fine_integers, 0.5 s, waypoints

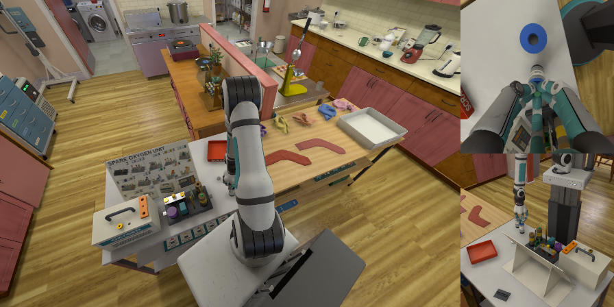R 390 -185 117, 0 0 -100, 4 100 0, 13, tips 0 -12 148, 12 -4 147, 9 12 147, -10 13 147, -14 -4 147. Base. Camera 2 138 1018, 50 -39 -77, -62 -79 0
38983,-18455,11731,-661,-31406,-24,1270,0,-1176,14772,1208,-373,14664,872,1224,14691,-955,1317,14728,-1383,-371,14668,0,0,0

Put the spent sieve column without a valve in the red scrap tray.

38906,-18484,11804,-651,-31394,-29,3432,0,-2460,14670,2213,-710,14664,1497,2047,14670,-1497,2063,14702,-2402,-767,14655,2,0,0
